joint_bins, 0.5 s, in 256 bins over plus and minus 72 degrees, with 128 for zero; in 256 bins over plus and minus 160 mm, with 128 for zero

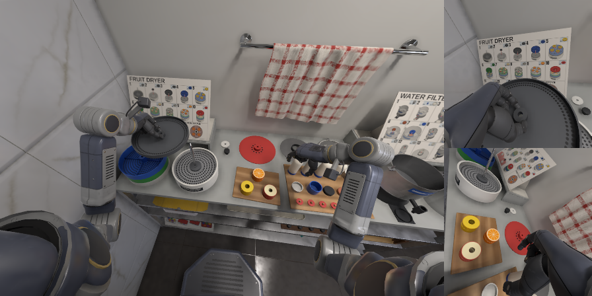R joints 42 28 -21 105 44 -103 -45, 465 -263 993, 6 -3 -100, 72 70 2, 46, tips 15 5 125, 15 88 125, 6 43 74, -10 40 66, -22 40 59. L joints 52 40 -37 113 33 -97 42, 509 284 1083, 19 -37 -91, -89 -46 0, 12, tips 16 -28 124, 15 -66 125, 7 -45 63, -10 -43 56, -22 -41 51. Torso joints 643. Base. Head 5 50. Camera 110 7 1500, 64 6 -77, 9 -100 0

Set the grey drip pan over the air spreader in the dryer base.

128 128 128 128 128 128 128 122 128 128 128 128 128 128 128 128 128 128 128 128 128 128 128 107 127 115 137 109 123 155 0 128 128 128 128 128 128 128 128 128 128 128 128 128 128 128 129 128 128 128 128 128
